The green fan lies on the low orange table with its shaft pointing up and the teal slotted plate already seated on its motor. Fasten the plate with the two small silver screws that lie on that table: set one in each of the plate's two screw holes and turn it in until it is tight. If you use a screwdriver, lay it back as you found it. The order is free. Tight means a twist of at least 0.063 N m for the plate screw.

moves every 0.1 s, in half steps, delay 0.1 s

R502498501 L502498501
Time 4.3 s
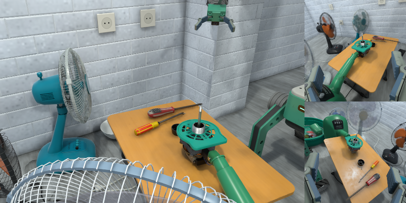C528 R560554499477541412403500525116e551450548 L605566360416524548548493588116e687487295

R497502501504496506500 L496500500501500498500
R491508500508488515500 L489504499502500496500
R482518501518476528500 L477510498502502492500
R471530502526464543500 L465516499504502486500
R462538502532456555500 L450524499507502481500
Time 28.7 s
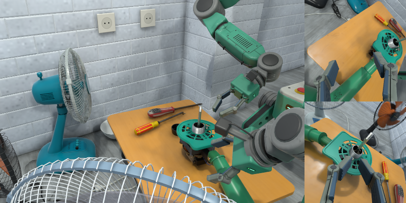C528 R552597420427557463437465570016e555535509 L535597362456570557523448582070e608490343

R514478497575460471500
R510480496570452469500
R509482493563442468500
R507486494555434467500e463428474
R502490494548428468500e470434479
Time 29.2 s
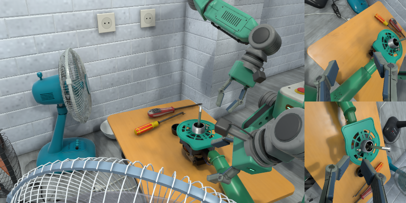C528 R555593419460590482408460507024e543517501 L535597362456570557523448582070e607490343

R499492493540422471500e474438480
R495496491532418475500e480446481
R490500493525414478500e486456481
R485504494519412482500e492468483
R483508493514410487500e497478477
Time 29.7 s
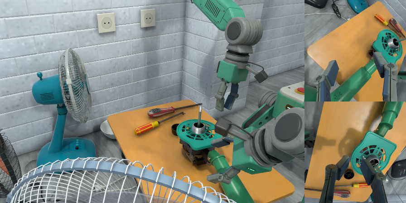C528 R553593417490599491427487433024e538504496 L535597362456570556523448582070e607490343

R481516494512410492500e501486472
R476520496510414496500e505494474
R473524497510424498500e508504477
R473524497507436499500
R477526499504458500500
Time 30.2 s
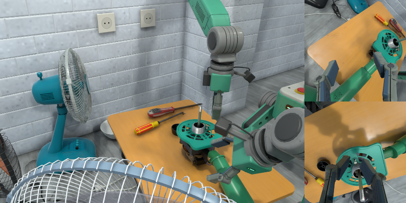C528 R546599416500600498490498401024e539502490 L535597362456570556523448582070e607490343

R481522498502476501500
R489512500
hold
hold
R502496501
R502498501
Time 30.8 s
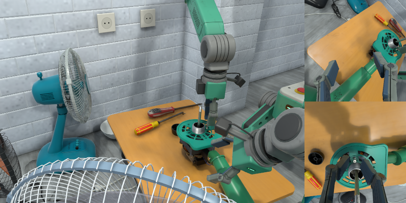C528 R544603415500600498500498400024e540504488 L535597362456570557523448582070e607490343

R502502501
R502506501
R502508501500498500500
R502508501
R502508501
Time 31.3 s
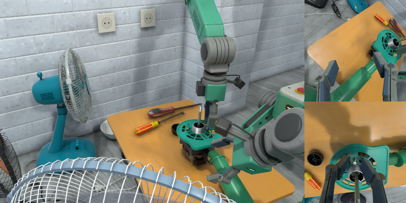C528 R544605415500600499501499400024e540505488 L535597362456570556523448582070e607490343

R502510501
R502510501
R502508501501500503500
R500506500
R502504501500500500500
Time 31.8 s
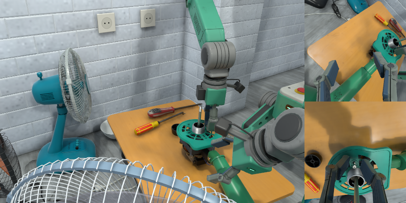C528 R544608415499600499501499400024e541507487 L535597362456570557523448582070e607490343

R501502503
R499500502
R499502502
R500504500
R502498501
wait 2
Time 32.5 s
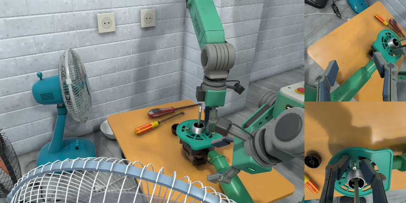C528 R544609415500600499501499400024e542507487 L535597362456570557523448582070e607490343

hold
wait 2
R500494500
R500492500
R499490502
R499492502
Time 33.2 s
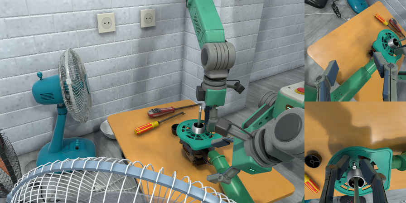C528 R544608415500600499501499400024e541506487 L535597362456570557523448582070e607490343

R500494500
hold
R502496501500500500491
hold
hold
hold
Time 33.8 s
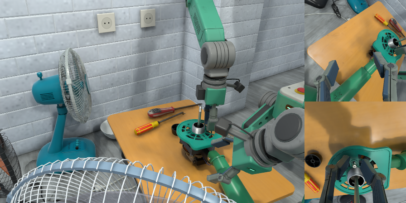C528 R544607415500600499501499400016e541506487 L535597362456570557523448582070e607490343

hold
hold
R500496500500500500485
hold
hold
hold
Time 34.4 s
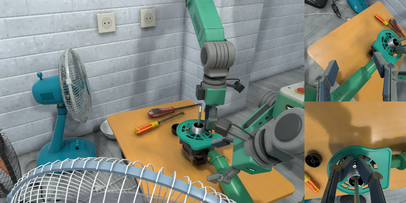C528 R544607415500600499501499400008e541506487 L535597362456570557523448582070e607490343

hold
hold
hold
R502494501
R502492501
hold
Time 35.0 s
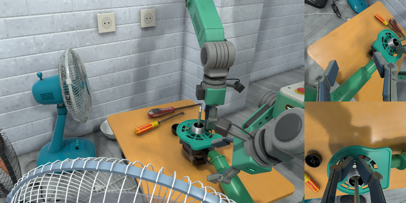C528 R544607415500600499501499400008e541506487 L535597362456570557523448582070e607490343

R499490502
hold
R501494503
hold
hold
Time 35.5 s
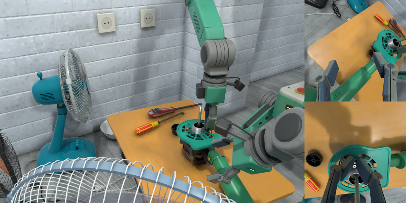C528 R544606416500600499501499400008e541505487 L535597362456570557523448582070e607490343

hold
R500494500500502500500
R501492498500504500500
R502492496500510500500
R502494494500518500500
R503496493500526500500
R504496491500534500500
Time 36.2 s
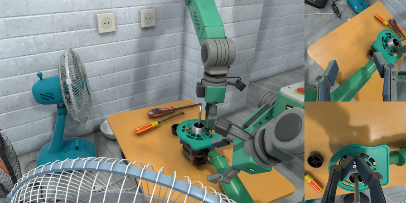C528 R544605415500600499491499400008e541505486 L535597362456570557523448582070e607490343

R503496488500538500500
R501494487500538500500
R501496487500538500500
R500496489499538502500
R498496490499536502500
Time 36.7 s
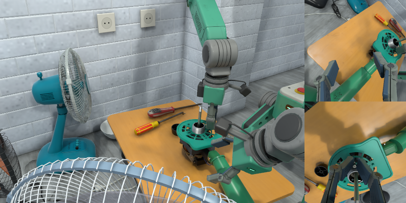C528 R544605411499600499455499411008e542507484 L535597362456570557523448582070e608490343

R496494490498536499500
R497496488498538499500
R497496488500538500500
R496496490500538500500
R495496491500538500500e509514495
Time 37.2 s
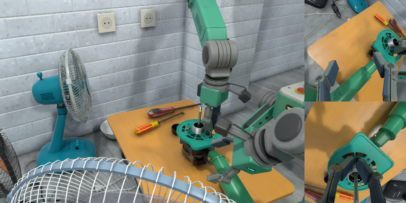C528 R543605408499600499427499432008e543508482 L535597362456570557523448582070e607490343

R494496493500538500500
R492496492500538500500
R491496492498536499500
R492496492498536499500
R492496494500538500500
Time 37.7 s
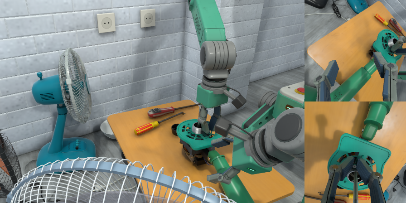C528 R541605406500600499410500457008e545510481 L535597362456570557523448582070e607490343

R492496494500538500500
R491496496500538500500
R490498498500536500500
R494498498500522500500
hold
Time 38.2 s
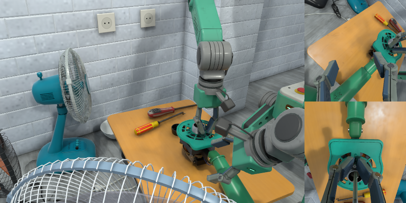C528 R538605404500600499400500490008e546510480 L535597362456570557523448582070e607490343

hold
hold
hold
R496496500500516500500
R489496500500532500500
R489496500500538500500
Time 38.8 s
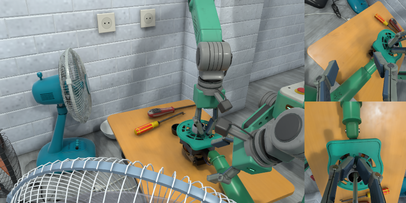C528 R537604404500600499400500502008e546511479 L535597362456570557523448582070e607490343

R489498500500538500500
R489498500500538500500
R489496500500538500500
R488496502497538501500
R488496503497538501500
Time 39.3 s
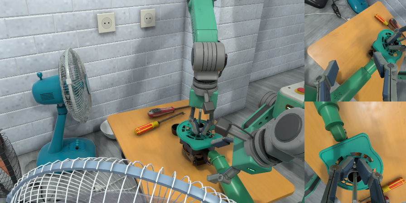C528 R534604404500600500406500533008e546511479 L535597362456570557523448582070e608490343

R490498504500536500500
R490496504500538500500
R491498507500538500500
R490498509500538500500e503512503
R491498507500538500500
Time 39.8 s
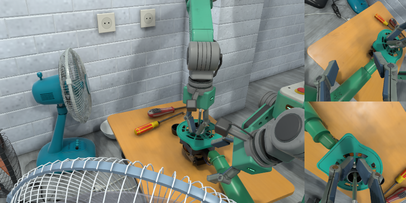C528 R531605405500600499423500563008e546512480 L535597362456570557523448582070e608490343

R491498507500538500500
R492498509500538500500
R493498510500536500500
R493496510500536500500
R493496510500536500500
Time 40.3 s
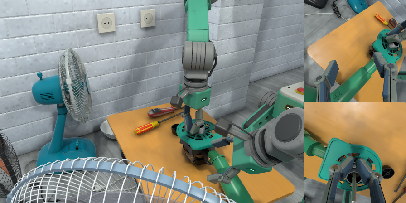C528 R528605407500600499449500586008e546513482 L535597362456570557523448582070e607490343

R496498509498532499500
R496498509498526499500
R497498507500522500500
R498496506500518500500
R500496504500514500500
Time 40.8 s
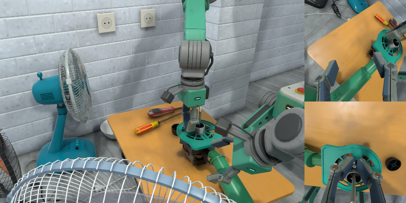C528 R527605409500600499474501597008e545513484 L535597362456570557523448582070e607490343

R500496504500512500500
R500498504500512500500
R500498504500510500500
hold
R499496502500502500500
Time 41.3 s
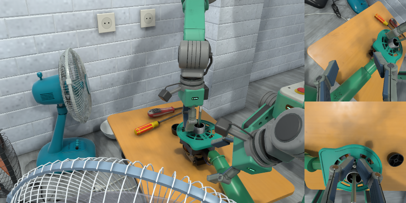C528 R527605410500600499483501599008e545514485 L535597362456570557523448582070e607490343

hold
R502496501
hold
R502498501
hold
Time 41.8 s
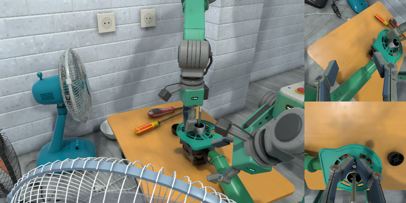C528 R527605410500600499483501599008e545514485 L535597362456570557523448582070e607490343

R502500501
hold
R502500501
hold
hold
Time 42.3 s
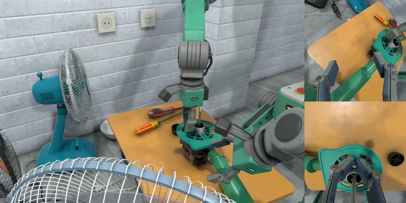C528 R527606410500600499483501599008e545514485 L535597362456570557523448582070e607490343

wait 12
R500498500
hold
hold
R501498503
hold
R501500503
hold
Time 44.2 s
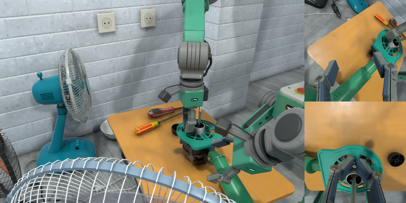C528 R527606410500600499483501599008e545514485 L535597362456570557523448582070e607490343

R500500500
R500500500
R502500501
R502500501
hold
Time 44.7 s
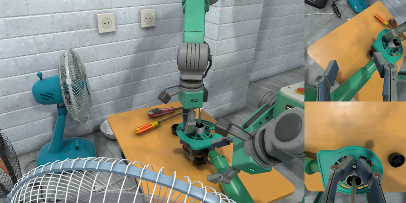C528 R527607410500600499484501599008e546515484 L535597362456570557523448582070e607490343

hold
hold
hold
R502498501500500500510
R502498501500500500508
hold
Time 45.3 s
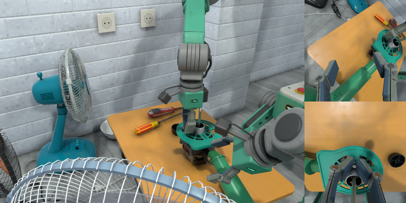C528 R527607410500600499484501599008e546515484 L535597362456570557523448582070e607490343

hold
hold
hold
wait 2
R502484501
R499470502
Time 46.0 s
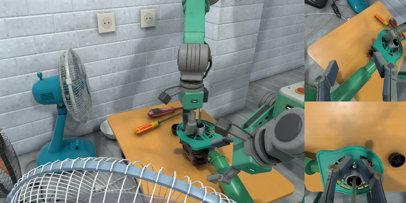C528 R527607410500600499484501599016e546514484 L535597362456570557523448582070e607490343

R490456504498498504500
R479454515496496509500
R460470548492488525500e474480567
R448490582487480540532e472484603
R448512602486476548500e479492615
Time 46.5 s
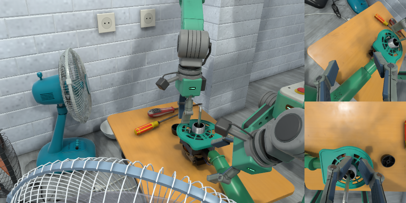C528 R519599419483598493475502597016e539508499 L535597362456570557523448582070e607490343

R457524601488474549500e493504610
R466532601489474545500
R472538601489474541500
R476546603488472534500
R482554599488472528500
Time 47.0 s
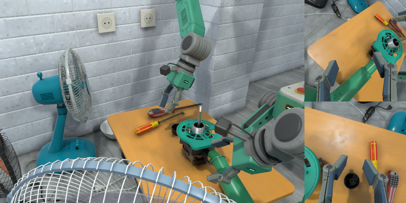C528 R510609446451583474452499588048e541511527 L535597362456570556523448582070e607490343

R484558578489478517500
R486558553492484509500
R487546525493490506500
R492530508
R496512498
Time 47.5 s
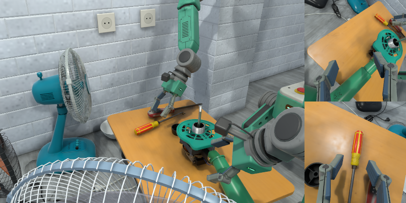C528 R506622459448577462441500581048e547519537 L535597362456570556523448582070e608490343

hold
hold
hold
R488512493502498501494
R478528486
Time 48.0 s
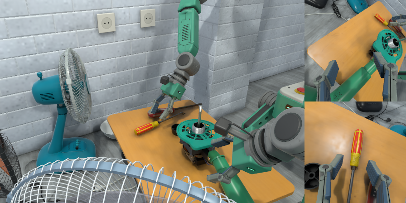C528 R505624458448576462441500580048e547520535 L535597362456570556523448582070e608490343

R475534483
R478528486
R483520489
R489514491
hold
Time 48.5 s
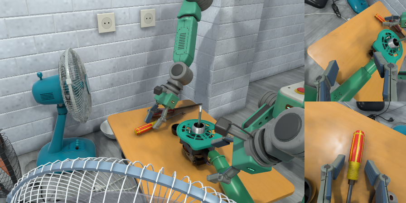C528 R499633454448577462440500580042e549526526 L535597362456570556523448582070e608490343

R499498497
hold
R500496500500500500460
R502496501500500500460
R502496501500500500460
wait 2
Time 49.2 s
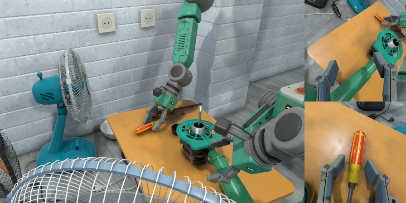C528 R499633454449577462440500580027e549526526 L535597362456570556523448582070e608490343

R500496500500500500472
hold
hold
R500484500 L505488504502502501500
R502474501 L509480508504506500500
R502464501 L516466513507510499500
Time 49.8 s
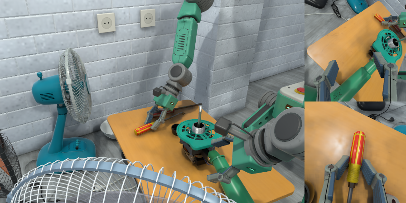C528 R499630454449577462440500580027e548524527 L536595363457569558524447581070e607488342

R505458498502498501500 L520454519510514498500
R515440489499492502500 L525440528512518497500
R530422480498484506500 L531432535517520496480
R549410466494474508500 L532428537519522497500
R564404456493468512500 L534426538519524497500
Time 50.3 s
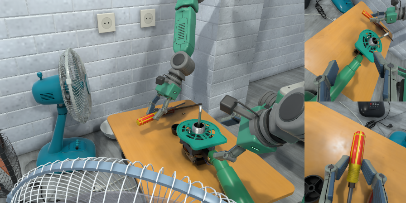C528 R504616451450575457434499575027e544514535 L541582369468563570533438571070e607477341

R576406450489464515500 L534426543519524497500
R579408447489462517500 L533428545519524497500
R582414446488460519500 L531432544519524497500
R583416444489460521500 L530436543519522497500
R585418443486460522500 L528444542516518498500
